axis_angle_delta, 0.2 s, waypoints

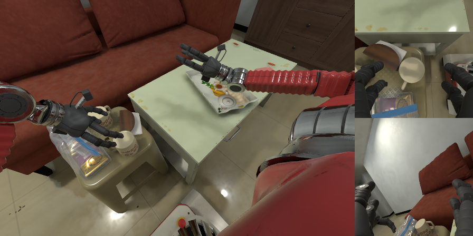R 571 -409 736, 82 49 30, 57 -61 -55, 126, tips 18 -74 147, 18 74 147, -18 74 147, -18 -74 147. L 563 -58 613, -3 -51 -86, -100 4 1, 103, tips 18 60 147, 18 -59 147, -18 -59 147, -18 59 147. Camera 214 -51 1006, 45 -42 -79, -68 -73 0

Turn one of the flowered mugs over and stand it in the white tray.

right position: -0.1 0.0 -2.2; rotation: 0.74 -0.66 0.14 0.1
left position: -0.1 0.0 -2.3; rotation: -0.02 0.65 -0.76 0.1; gripper: 10.3; thumb: 0.0 0.0 0.0; index: 0.0 0.0 0.0; middle: 0.0 0.0 0.0; ring: 0.0 0.0 0.0
